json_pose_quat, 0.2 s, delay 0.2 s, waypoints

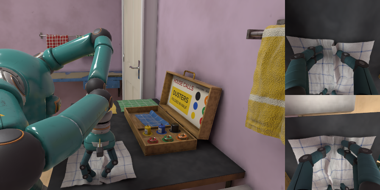R 324 -274 18, -3 0 -100, -100 0 3, 21, tips 0 -13 144, 12 30 148, -12 20 148. L 325 -86 17, -1 0 -100, 100 -1 -1, 34, tips 0 19 145, 12 -32 147, -12 -32 147. Base. Camera 313 -822 413, 25 94 -25, 97 -25 2
{"right": {"position": [0.324, -0.274, 0.018], "rotation": [0.011, 0.708, -0.706, -0.013], "gripper": 0.021, "thumb": [0.000, -0.013, 0.144], "index": [0.012, 0.030, 0.148], "middle": [-0.012, 0.020, 0.148]}, "left": {"position": [0.325, -0.086, 0.017], "rotation": [0.002, -0.711, -0.703, 0.003], "gripper": 0.034, "thumb": [0.000, 0.019, 0.145], "index": [0.012, -0.032, 0.147], "middle": [-0.012, -0.032, 0.147]}, "base": [0.000, 0.000, 0.000]}

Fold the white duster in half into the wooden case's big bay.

{"right": {"position": [0.328, -0.274, 0.015], "rotation": [0.005, 0.708, -0.707, -0.009], "gripper": 0.004, "index": [0.012, 0.015, 0.146], "middle": [-0.012, 0.015, 0.147]}, "left": {"position": [0.325, -0.086, 0.015], "rotation": [0.005, -0.711, -0.703, 0.005], "gripper": 0.023, "thumb": [0.000, 0.019, 0.146], "index": [0.012, -0.021, 0.148], "middle": [-0.012, -0.021, 0.148]}}
